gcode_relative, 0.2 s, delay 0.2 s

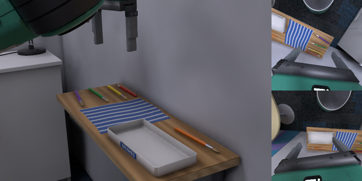R 439 -367 324, 0 0 -100, 0 100 0, 110. L 628 91 323, 0 0 -100, 0 100 0, 110. Base. Camera -44 -1001 477, 62 72 -32, 75 -66 -3

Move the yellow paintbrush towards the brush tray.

T1 G91 G1 X-1.4 Y-0.4 Z0.5
T2 G91 G1 X-1.3 Y-0.4 Z0.9
M100 (base) 9.5 -6.8 -0.6
